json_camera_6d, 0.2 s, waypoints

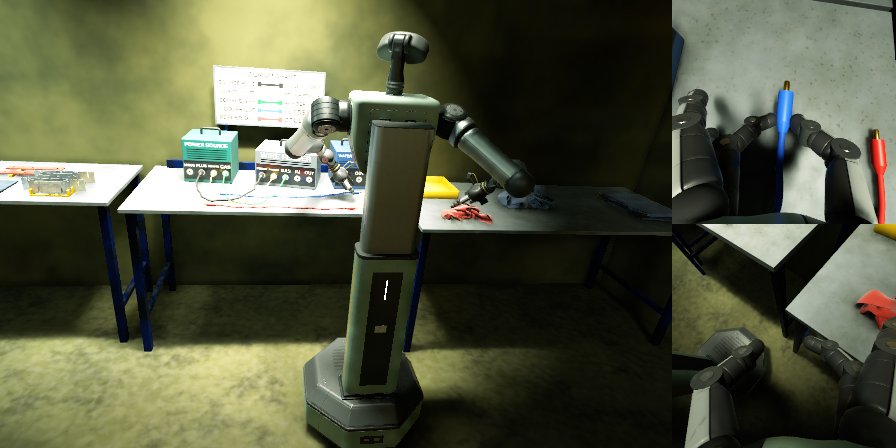R 554 -92 1978, -59 40 70, 66 -27 71, 43, tips 0 -31 144, 23 101 131, 0 30 146, -23 100 131. L 85 -174 2280, 57 71 41, 15 40 -90, 12, tips 0 15 145, 23 -84 142, 0 -14 146, -23 -83 143. Base. Camera 1669, 7 -91 -41
{"right": {"position": [0.554, -0.092, 1.978], "rotation": [-0.469, -0.877, 0.101, 0.656, -0.270, 0.705], "gripper": 0.043, "thumb": [0.000, -0.031, 0.144], "index": [0.023, 0.101, 0.131], "middle": [0.000, 0.030, 0.146], "ring": [-0.023, 0.100, 0.131]}, "left": {"position": [0.085, -0.174, 2.280], "rotation": [0.804, -0.582, -0.122, 0.153, 0.401, -0.903], "gripper": 0.012, "thumb": [0.000, 0.015, 0.145], "index": [0.023, -0.084, 0.142], "middle": [0.000, -0.014, 0.146], "ring": [-0.023, -0.083, 0.143]}, "base": [0.000, 0.000, 0.000]}

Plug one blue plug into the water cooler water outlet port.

{"right": {"position": [0.554, -0.092, 1.977], "rotation": [-0.469, -0.877, 0.100, 0.656, -0.270, 0.705], "gripper": 0.044, "thumb": [0.000, -0.031, 0.144], "index": [0.023, 0.103, 0.128], "middle": [0.000, 0.030, 0.146], "ring": [-0.023, 0.103, 0.128]}, "left": {"position": [0.116, -0.208, 2.271], "rotation": [0.755, -0.640, -0.140, 0.207, 0.436, -0.876], "gripper": 0.001, "thumb": [0.000, 0.003, 0.140], "index": [0.023, -0.081, 0.144], "middle": [0.000, 0.005, 0.138], "ring": [-0.023, -0.079, 0.145]}, "base": [0.000, 0.000, 0.000]}
